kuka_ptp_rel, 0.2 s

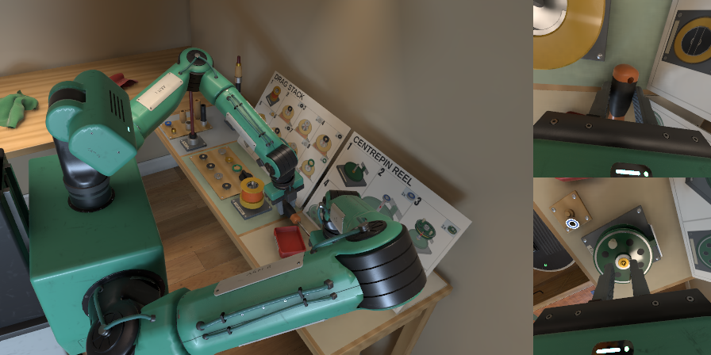R joints 123 21 -131 106 -64 57 164, 550 -94 101, 1 0 -100, 99 -14 1, 23. L joints 107 39 -121 111 80 -67 -8, 579 205 33, 22 9 -97, 96 14 23, 33. Torso joints 522. Base. Camera 85 -654 949, 34 70 -63, 92 -39 6

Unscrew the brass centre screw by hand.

R: PTP_REL {A1 -0.44, A2 -0.22, A3 -0.43, A4 -0.22, A5 -0.21, A6 -0.50, A7 0.93}
L: PTP_REL {A1 -0.55, A2 -0.11, A3 -0.11, A4 -0.34, A5 -0.44, A6 0.32, A7 0.03}
L: GRIP(0.3)
